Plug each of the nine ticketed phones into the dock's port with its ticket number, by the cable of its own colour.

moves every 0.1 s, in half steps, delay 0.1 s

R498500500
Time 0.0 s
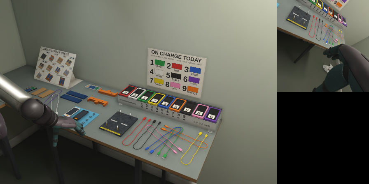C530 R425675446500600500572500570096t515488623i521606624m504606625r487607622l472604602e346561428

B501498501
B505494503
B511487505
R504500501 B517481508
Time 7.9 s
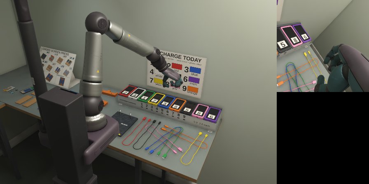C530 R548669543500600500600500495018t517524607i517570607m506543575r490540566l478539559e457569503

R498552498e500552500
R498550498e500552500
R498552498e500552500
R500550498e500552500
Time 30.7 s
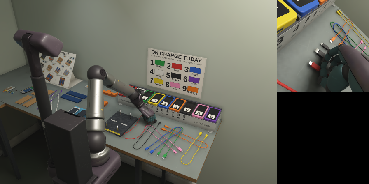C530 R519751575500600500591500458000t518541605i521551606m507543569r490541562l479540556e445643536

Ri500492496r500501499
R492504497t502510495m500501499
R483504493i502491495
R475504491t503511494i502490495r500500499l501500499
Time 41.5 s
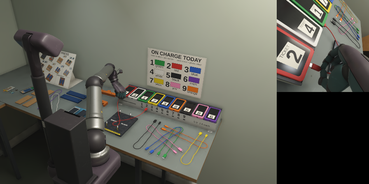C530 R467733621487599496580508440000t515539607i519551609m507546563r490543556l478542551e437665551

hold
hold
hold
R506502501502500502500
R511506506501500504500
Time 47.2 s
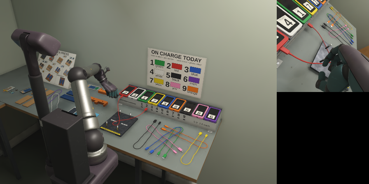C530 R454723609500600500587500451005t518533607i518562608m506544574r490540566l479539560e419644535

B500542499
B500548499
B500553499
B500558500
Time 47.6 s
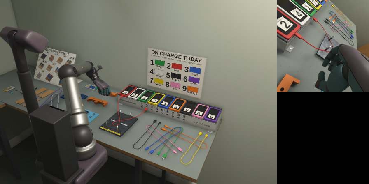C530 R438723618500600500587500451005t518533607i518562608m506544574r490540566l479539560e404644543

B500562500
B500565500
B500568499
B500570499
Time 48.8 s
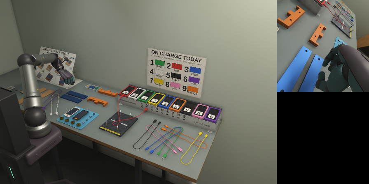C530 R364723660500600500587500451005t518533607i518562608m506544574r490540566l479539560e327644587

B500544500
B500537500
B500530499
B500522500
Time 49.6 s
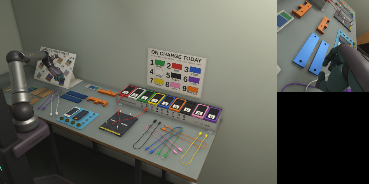C530 R346723669500600500587500451005t518533607i518562608m506544574r490540566l479539560e310644597

R492502497500512500500
R484508497500524500500
R478514498500536500500
R476514498500544500500
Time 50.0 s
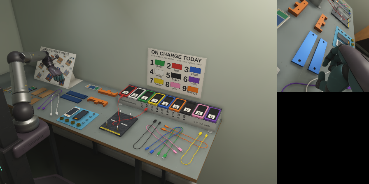C530 R344724669500600500581500441005t518533607i518562608m506544574r490540566l479539560e309647599

R474516497500548502500
R474516495500548502500
R476516496500548502500
R474516495500548500500
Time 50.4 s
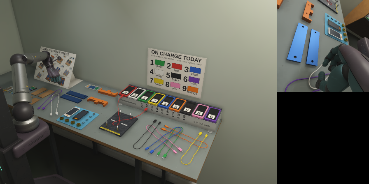C530 R340727669500600500561500421005t518533607i518562608m506544574r490540566l479539560e310653604

R474518497500546500500
R476522498500544500500
R478540496500534502500
R478556496500522502500
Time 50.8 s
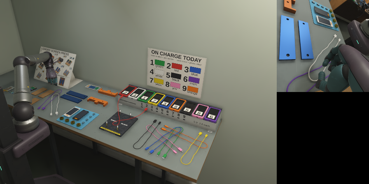C530 R336730669500600500541500409005t518533607i518562608m506544574r490540566l479539560e311657608

R478566496
R482564497502506500500
R489544496
hold
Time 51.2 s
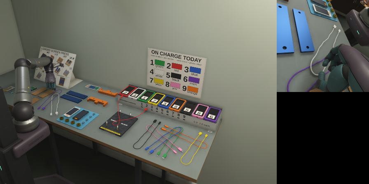C530 R332742669500600500534500406005t518533607i518562608m506544574r490540566l479539560e310663611

R499504496500500500500
hold
R500498498
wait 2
R501516496500504500500
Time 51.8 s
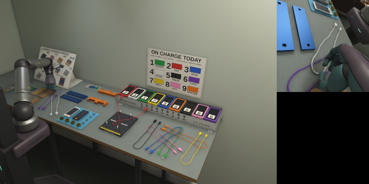C530 R332743669500600500534500406005t518533607i518562608m506544574r490540566l479539560e310663611

R501532496500508500500
R501544496
R501542496
R501534496
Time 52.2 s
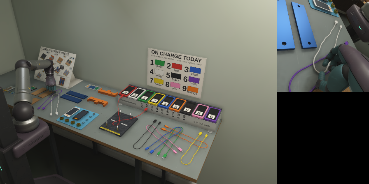C530 R332748669500600500531500405005t518533607i518562608m506544574r490540566l479539560e310666613

R501522496
R500512498
hold
hold
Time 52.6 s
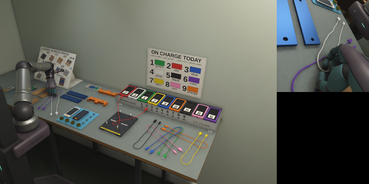C530 R332752669500600500531500405005t518533607i518562608m506544574r490540566l479539560e310668613

Rt500504500i501495500
hold
Ri501495500
Rt500502500i500495500
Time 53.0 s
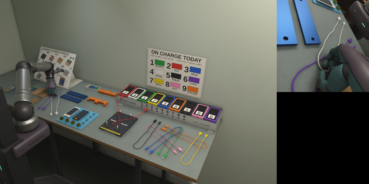C530 R332752669500600500531500405000t518536607i519558608m506544574r490540566l479539560e310668613

Ri500495500
Rt500501500i500495500
Rt500502500i501495499
Rt500504500i501495499
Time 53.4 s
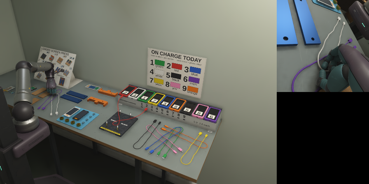C530 R332752669500600500531500405000t518537607i519553608m506543574r490540566l479539560e310668613

Rt500505499i501495498
Rt500506499
Rt501509494i502491494m500500499r500500499l500500499
Rt502517488i503484488m500500497r500500497l500500497
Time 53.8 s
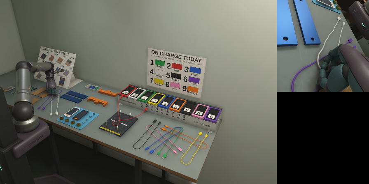C530 R332752669500600500531500405000t518539608i519552609m506544574r490540566l479539560e310668613

Rt504523482i506479482m500500497l501500497
Ri505479483m500500497r500500497
Rm500500497r500500497l501501497
Rm500500497r500500497
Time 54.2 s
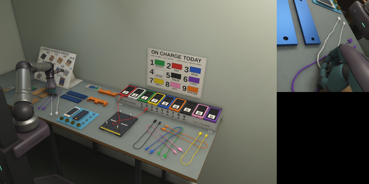C530 R332752669500600500531500405000t518540606i519550608m506544569r490540562l479539556e310668613

Rm500500497r500500497l500500498
Rm500500497r500500497l500500498
Rm500500497l500500498
R501490496m500500497r500501498l500501498
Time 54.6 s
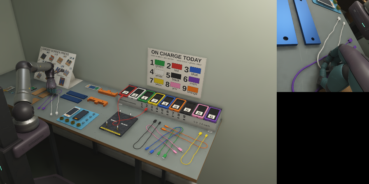C530 R332752669500600500531500405000t518540606i519550608m506544566r491540559l479540553e310668613

R501474496m500501498
R501458494502500502500m500501498r499501499l500501499
R503448492504498503500r499501499l500501499
R504434487508494503500
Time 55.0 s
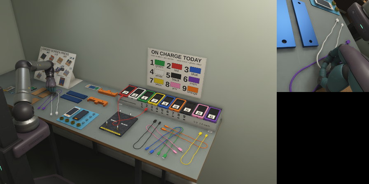C530 R332747668499600501531501405000t518540606i519550608m506545563r490541557l479541551e310664611

R508416479511488504500r500501499
R509398471515484507500r500502499
R510388467517482509500
R510386465517480509500
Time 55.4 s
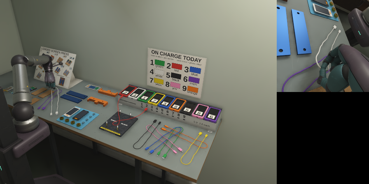C530 R333731665495600508538509408000t518540606i519550608m506545563r490543556l478542551e310650602

R510388465517480509500
R512388468517480507500
R512388468517482507500
R512386468517478507500
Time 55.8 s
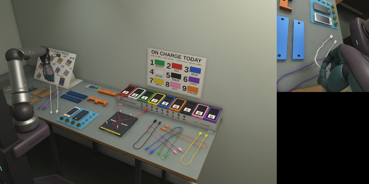C530 R334712660489598517548521415000t518540606i519550608m506545563r490543556l478542551e312636588

R512388468515472507500
R512390470508460503500
R511394475500448498500
R509398481493436493500
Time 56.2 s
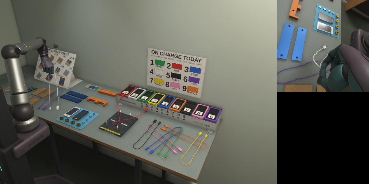C530 R336693655482596520564527428000t518540607i519550608m506545563r490543556l478542551e316627576

R511402484492428488500
R511404486494426491500
R509406483497424493500
R511408484499426494500
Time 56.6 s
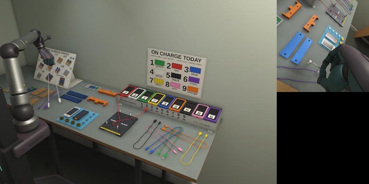C530 R338677653481598508590521461000t518540607i519550608m506545563r490543556l478542551e319623568

R515412484500426490500
R519418483499428482500
R526426482499432469500i505480483
R530430479502434468500
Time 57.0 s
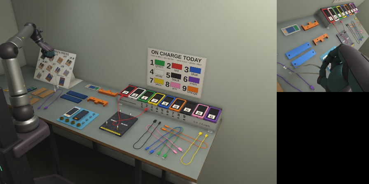C530 R341663650488599501599512502000t518540606i519550608m506545563r490543556l478542551e322619558

R535428478503432474500
R536432480503436486500
R532442481503444494500
R523458488502460498500t503522484
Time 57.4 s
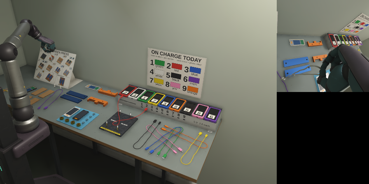C530 R347652647499600500592501539000t518540606i519550608m506545563r490543556l478542551e328617547

R512476492
R505490495
hold
hold
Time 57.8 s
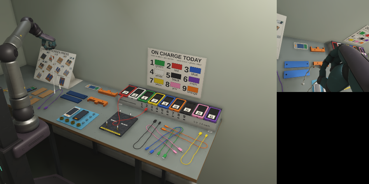C530 R348649647500600500588500547000t518540606i519550608m506545563r490543556l478542551e329616544

hold
hold
hold
hold
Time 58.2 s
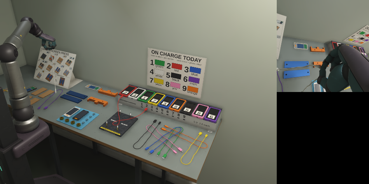C530 R348649646500600500588500547000t518540606i519550608m506545563r490543556l478542551e329616544

hold
hold
hold
hold
